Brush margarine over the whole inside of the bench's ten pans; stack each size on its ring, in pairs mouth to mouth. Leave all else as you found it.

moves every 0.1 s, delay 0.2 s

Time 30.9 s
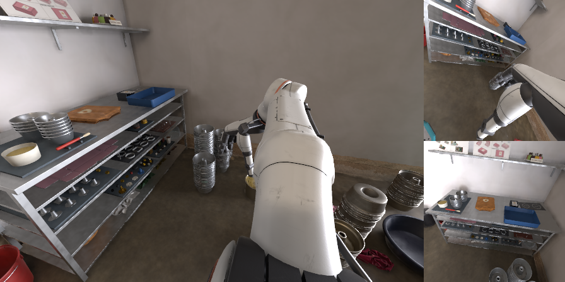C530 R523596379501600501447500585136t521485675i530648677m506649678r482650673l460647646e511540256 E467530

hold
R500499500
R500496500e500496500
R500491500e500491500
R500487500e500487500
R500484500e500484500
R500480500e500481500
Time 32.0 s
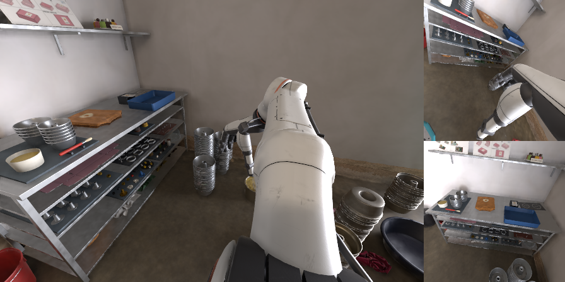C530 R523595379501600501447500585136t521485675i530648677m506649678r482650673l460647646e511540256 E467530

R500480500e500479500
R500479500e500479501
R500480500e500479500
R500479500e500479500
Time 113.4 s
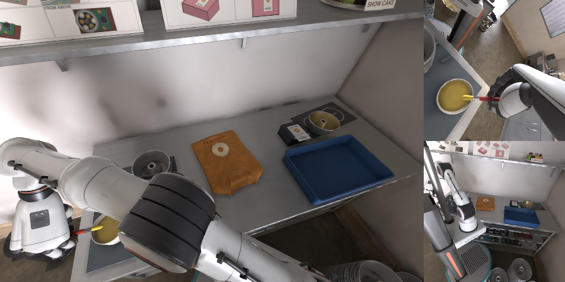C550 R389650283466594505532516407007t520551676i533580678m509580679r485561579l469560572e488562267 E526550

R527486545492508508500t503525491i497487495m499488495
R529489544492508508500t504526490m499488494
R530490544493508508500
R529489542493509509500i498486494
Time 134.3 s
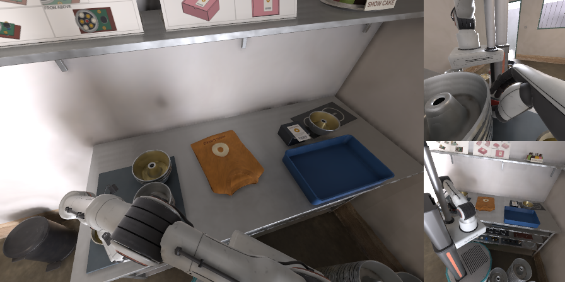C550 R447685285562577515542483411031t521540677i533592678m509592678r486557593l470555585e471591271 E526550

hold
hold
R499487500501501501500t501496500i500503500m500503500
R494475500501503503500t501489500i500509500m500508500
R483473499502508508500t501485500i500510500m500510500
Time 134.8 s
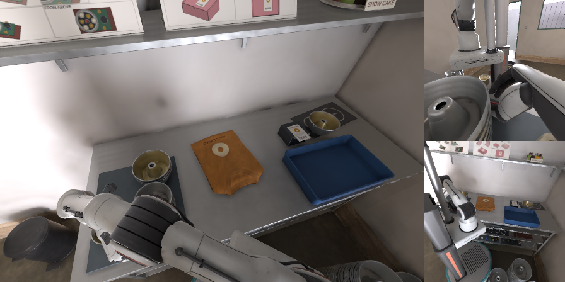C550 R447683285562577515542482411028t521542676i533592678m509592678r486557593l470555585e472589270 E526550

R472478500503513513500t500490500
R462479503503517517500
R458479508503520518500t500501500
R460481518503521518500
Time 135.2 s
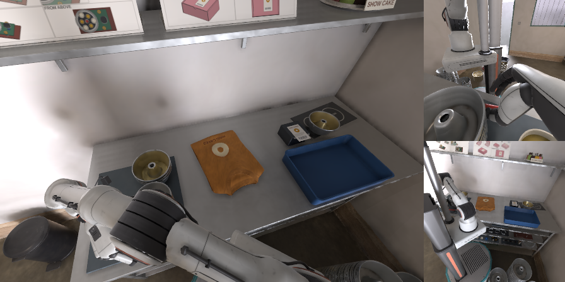C550 R439674284555583511534490407051t521529676i533602678m509602678r486557593l470555585e475582271 E526550

R464483529504522519500
R474486540504523517500
R482485550503524516500
R493483559503524514500
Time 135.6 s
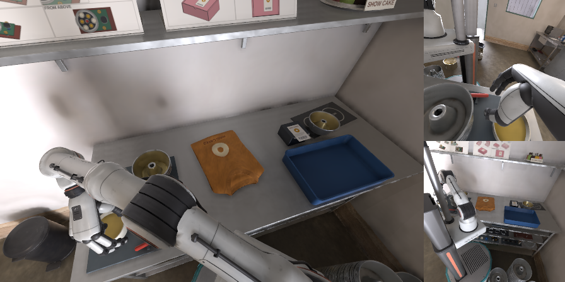C550 R422667289537593503509499400051t521530676i533602678m509602678r486557593l470555585e480578277 E526550

R503482562503523512500
R512482563504522511500
R518484562503521509500
R523488560503520508500
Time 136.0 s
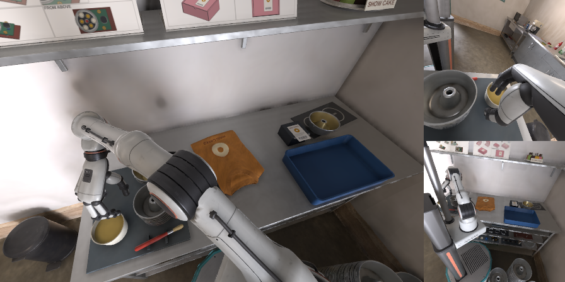C550 R415660314516599497469502405051t522530676i533602678m509602678r486557593l470555585e490573287 E526550

R526493559503519506500
R526498550503515505500
R524502542503513503500
R520504531502510502500
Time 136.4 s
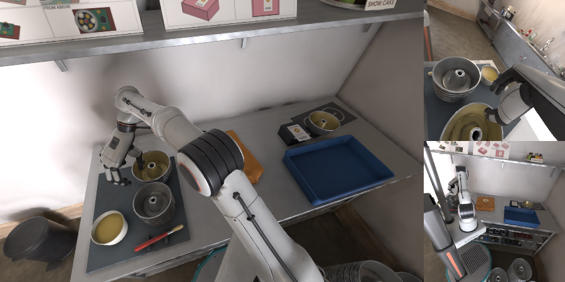C550 R423655340504600498442500419051t522530676i533602678m509602678r486557593l470555585e502569295 E526550

R514503521502506501500
R508502510
R503500502501501500500
hold
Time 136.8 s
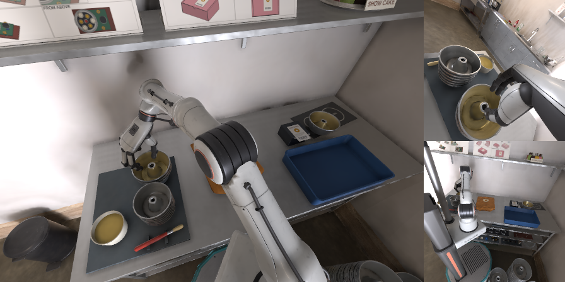C550 R431656354500600499430499428051t522530676i533602678m509602678r486557593l470555585e508569299 E526550

hold
hold
R502508500
R503516500
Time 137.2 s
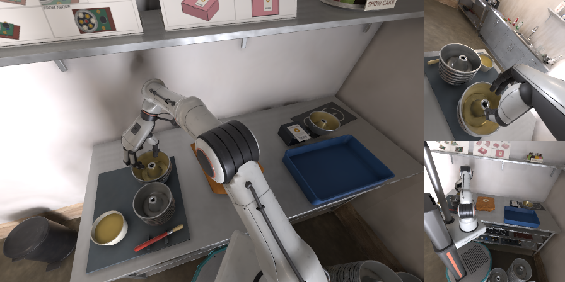C550 R432656355500600500430500429051t522530676i533602678m509602678r486557593l470555585e509568300 E526550

R503521501
R502520500
R502520499
R502518499
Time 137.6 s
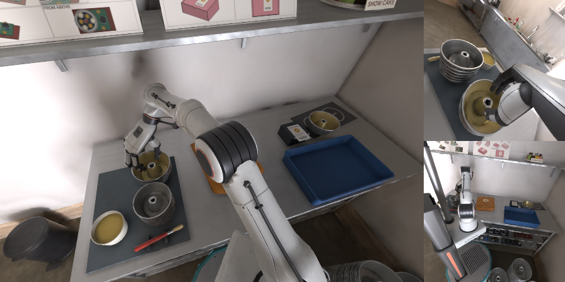C550 R433662356500600500430500429051t522530676i533602678m509602678r486557593l470555585e508570301 E526550

R501516500
R501514499
R500507499
hold
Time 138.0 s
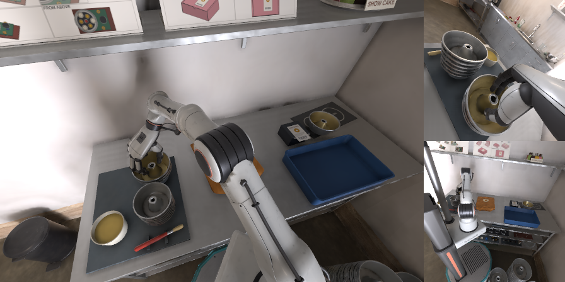C550 R433671356500600500430500429051t522530676i533602678m509602678r486557593l470555585e507573302 E526550

hold
R501499499
hold
hold
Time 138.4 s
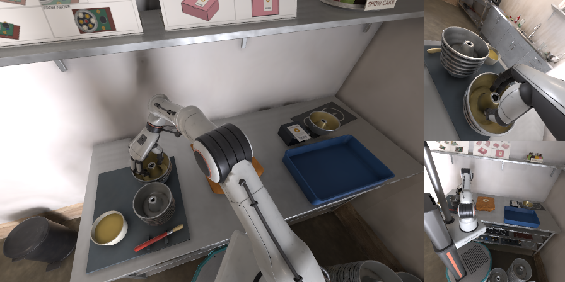C550 R433673356500600500430500429051t522530676i533602678m509602678r486557593l470555585e507574303 E526550

hold
R502499498
hold
R501499499
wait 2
Rt500504500i500496500m500495500
hold
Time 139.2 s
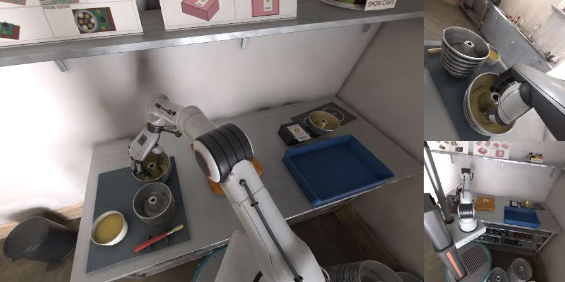C550 R433673356500600500430500429051t522530676i533602678m509602678r486557593l470555585e507573303 E526550

Rt500504500i500496500m500495500
Rt500503500i500496500m500495500
Rt500503500i500495500m500495500
Ri500501500m501500500
Rt500503500i500498500m500497499
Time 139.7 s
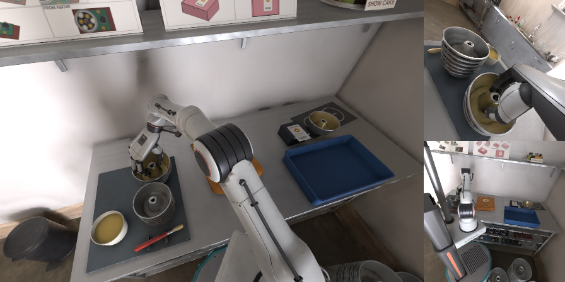C550 R433673356500600500430500429040t522535676i533597678m509596678r486557593l470555585e507573303 E526550

Rt501515497i499492498m500492497r499501497l500501497
Rt502526493i499486496m499486494r500500496l501500496
Rt502528492i498485496m499484494r500500496l501501496
Rt502529491i498485496m499483494r500500496l501501496
Rr500500496l501501496
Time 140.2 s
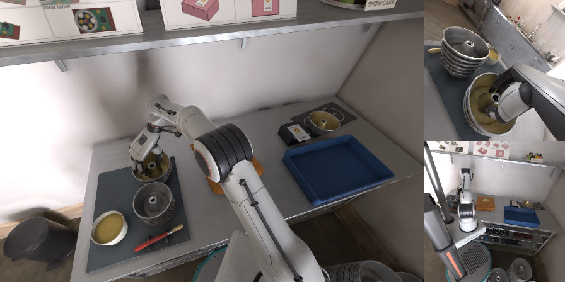C550 R433673356500600500430500429035t522538676i534594677m509595678r486557590l470556582e507573303 E526550

R501492499r500501496
R501479499i498487497r500501496l500501497
R501468500
R501463500r499501496l500501497
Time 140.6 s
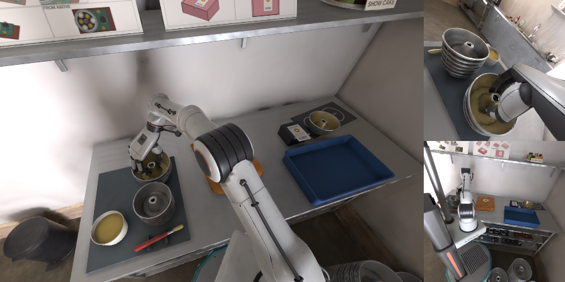C550 R433672356500600500430500429034t522538676i534593677m508594678r486557586l470557578e507573302 E526550

R505464505501502500500
R512467514503505501500r499501497l500501497
R523475525505509503500
R533483536508513504500r500502499
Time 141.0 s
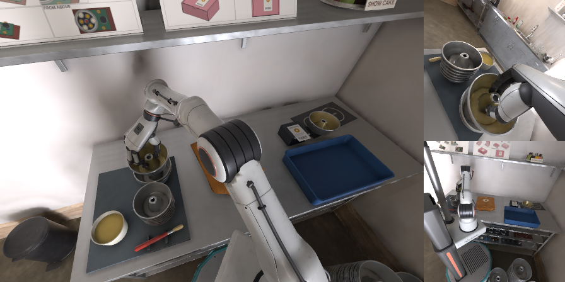C550 R435656358499600502428501430034t522538676i534593678m508595678r486558581l470558574e510568300 E526550

R540489544510515505500
R542492548511516505500
R542496550513517505500r499502499
R540501549514517505500
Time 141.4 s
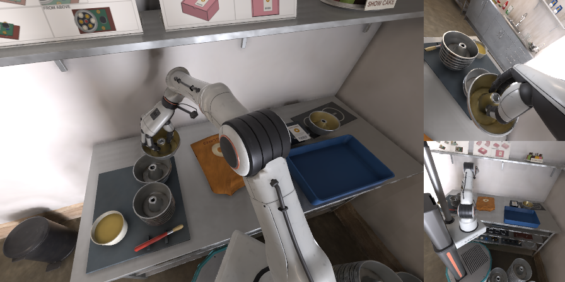C550 R449649375495599514416503446034t522539676i534593678m508595678r486560580l469559572e519560298 E526550

R539507549515517505500
R538512550515517504500
R539515549515518503500
R540518546515519501500
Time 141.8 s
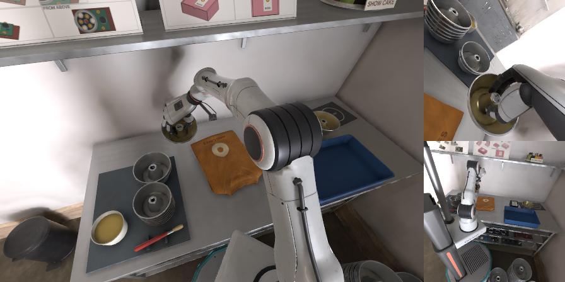C550 R464650395493595531406504467034t522539676i534593678m508595678r485561579l469559572e529555297 E526550

R543518542515520498500
R547517537515522496500
R551515531515523494500
R553512524514523492500
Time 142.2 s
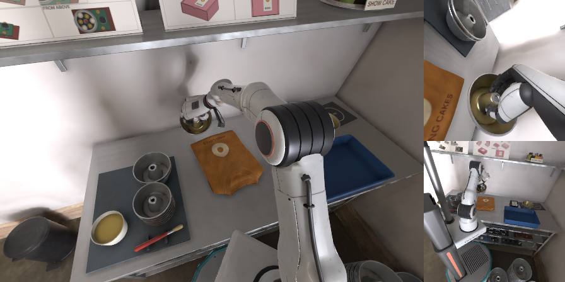C550 R484658419505585552400506500034t522539676i534593678m508595678r485561579l469559572e535555299 E526550

R554506518513523490500
R553500514513523490500
R551496511512523490500
R552496508511524488500
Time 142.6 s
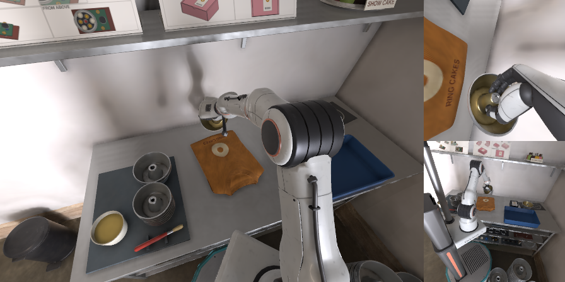C550 R509662430534572560408514535034t522539676i534593678m508595678r485561579l469559572e537554298 E526550

R552496508510524488500
R548499508509525488500
R546503509509526488500
R541511505506526488500
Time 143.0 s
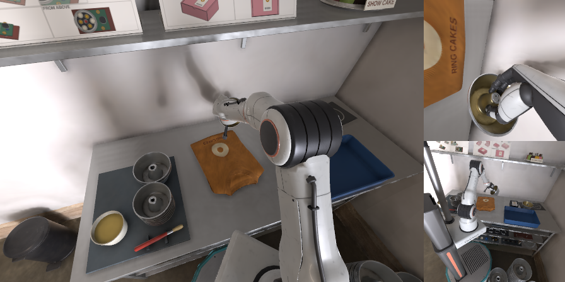C550 R530660434560559554425518564034t522539676i534593678m508595678r485561579l469559572e536554298 E526550

R536518501504526488500
R529524496502524490500
R521524492500519492500
R514520491499514494500
